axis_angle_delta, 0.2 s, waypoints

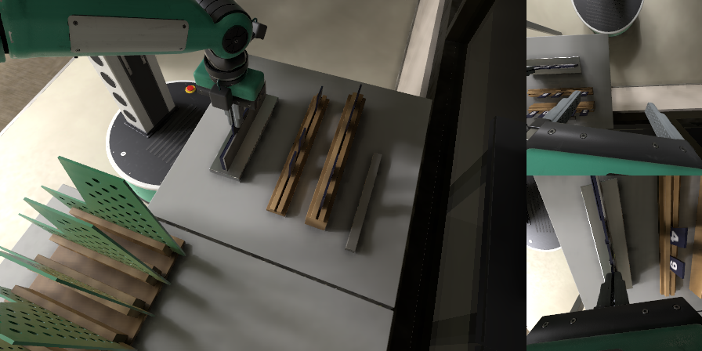R 522 -168 98, -1 0 -100, 98 21 -1, 3. L 482 138 318, 0 0 -100, 0 100 0, 110. Camera 808 -466 593, -30 39 -87, 83 56 -3

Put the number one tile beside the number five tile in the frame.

right position: 0.0 0.0 -1.5; rotation: 0.93 -0.30 -0.23 0.2; gripper: 0.0
left rotation: -0.52 -0.81 -0.26 0.1
